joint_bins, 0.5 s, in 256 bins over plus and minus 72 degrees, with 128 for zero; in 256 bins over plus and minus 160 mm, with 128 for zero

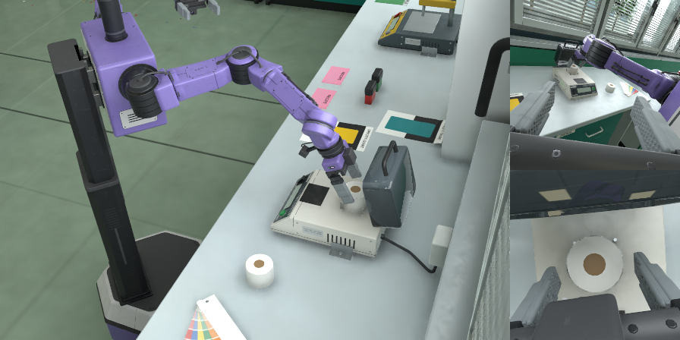R joints 98 0 -83 82 122 -80 -24, 507 -652 144, 34 -24 -91, -63 -77 -3, 94. L joints 164 83 33 142 9 -34 122, 342 66 389, 11 -99 -7, -99 -11 11, 94. Torso joints 781. Camera -113 -1743 1230, 24 74 -63, 93 -36 -7

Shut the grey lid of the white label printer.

140 132 113 115 122 109 99 119 128 128 128 128 129 128 127 255 128
